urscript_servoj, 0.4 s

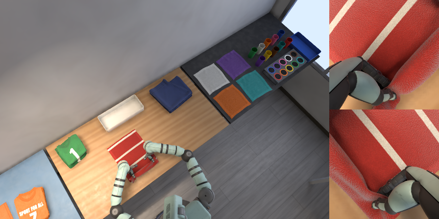R joints 101 41 -63 67 139 -127 87, 594 -101 803, -74 -2 -67, 66 12 -74, 0, tips 13 27 105, 18 41 105, 3 39 104. L joints 102 41 -62 69 138 -125 93, 588 83 805, -74 -3 -67, -67 8 73, 0, tips 12 -26 105, 18 -40 105, 3 -39 105. Torso joints 80. Base. Camera 318 119 2662, 28 -28 -92, -61 -79 5
servoj([1.7706, 0.7211, -1.0914, 1.1620, 2.4248, -2.2089, 1.5185]) # right
rq_move(255) # right
set_thumb([0.013, 0.027, 0.105]) # right
set_index([0.018, 0.041, 0.105]) # right
set_middle([0.003, 0.039, 0.104]) # right
servoj([1.7727, 0.7107, -1.0860, 1.2022, 2.4119, -2.1839, 1.6172]) # left
rq_move(254) # left
set_thumb([0.012, -0.026, 0.105]) # left
set_index([0.018, -0.040, 0.105]) # left
set_middle([0.003, -0.039, 0.105]) # left
set_torso([0.080])
set_base([0.000, 0.000, 0.0000])

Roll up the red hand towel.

servoj([1.6694, 0.8364, -0.9697, 1.5018, 2.0975, -2.0234, 1.5717]) # right
rq_move(120) # right
set_thumb([0.013, 0.009, 0.104]) # right
set_index([0.017, 0.067, 0.105]) # right
set_middle([0.003, 0.068, 0.105]) # right
servoj([1.6880, 0.8081, -0.9840, 1.5179, 2.0948, -2.0356, 1.6942]) # left
rq_move(119) # left
set_thumb([0.013, -0.009, 0.104]) # left
set_index([0.018, -0.069, 0.105]) # left
set_middle([0.004, -0.067, 0.104]) # left
set_torso([0.081])
set_base([0.000, 0.000, 0.0001])
